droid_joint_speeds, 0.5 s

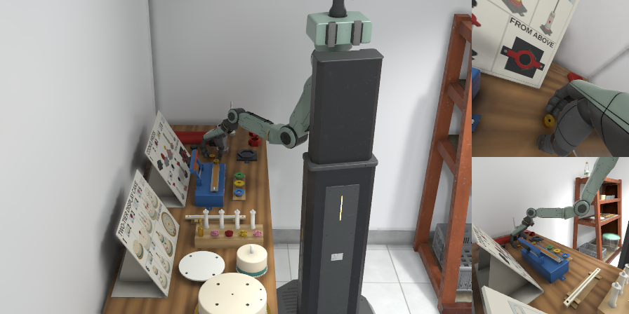R joints -36 19 74 13 -57 -21, 546 429 18, 0 0 -100, 59 81 0, 50, tips 20 19 148, 31 88 149, 8 88 149, -13 49 78. Torso joints 730. Base. Camera -1984 664 1388, 87 -12 -48, -14 -99 0

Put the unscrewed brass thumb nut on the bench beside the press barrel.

[-0.03, -0.02, 0.08, -0.10, -0.04, 0.17, 0.78, -0.002, 0.015, 0.001, -0.001, 0.000, 0.002, 0.000, 0.000, 0.001, 0.000, -0.001, -0.001, 0.000, 0.000, 0.000, 0.000]
